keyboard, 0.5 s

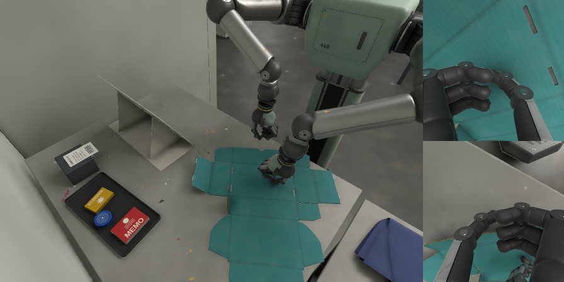R 191 729 747, -1 100 -2, 97 1 -25, 0, tips 0 0 145, 23 11 108, 0 12 109, -23 11 108. L 219 765 547, -9 98 18, 72 19 -67, 0, tips 0 -1 143, 23 -11 108, 0 -11 108, -23 -11 108. Base. Camera 1583, -2 71 71, 100 3 0

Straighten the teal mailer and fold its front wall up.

R> a44 r22 s39 k2 q2 l1 L> d6 r43 w1 k1 q3 z7 thumb 0 1 1 B 0 0 -0.1
